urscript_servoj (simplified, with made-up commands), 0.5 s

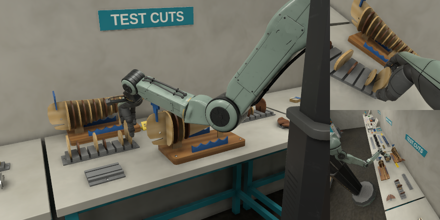R joints -56 27 79 -26 -73 34, 520 520 879, 9 -3 -100, 93 36 8, 69, tips 19 14 149, 27 110 150, 5 95 149, -16 100 146. Torso joints 669. Base. Camera -574 341 1307, 95 2 -31, 1 -100 -5
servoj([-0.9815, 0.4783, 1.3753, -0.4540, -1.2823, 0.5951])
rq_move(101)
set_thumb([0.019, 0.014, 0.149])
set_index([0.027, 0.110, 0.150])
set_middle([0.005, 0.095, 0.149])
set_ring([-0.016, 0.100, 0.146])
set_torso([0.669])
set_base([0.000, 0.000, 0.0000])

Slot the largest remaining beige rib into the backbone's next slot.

servoj([-0.9812, 0.4862, 1.3985, -0.4504, -1.3098, 0.5806])
rq_move(139)
set_thumb([0.021, 0.038, 0.145])
set_index([0.027, 0.086, 0.149])
set_middle([0.005, 0.089, 0.148])
set_ring([-0.016, 0.095, 0.146])
set_base([0.000, 0.000, 0.0001])
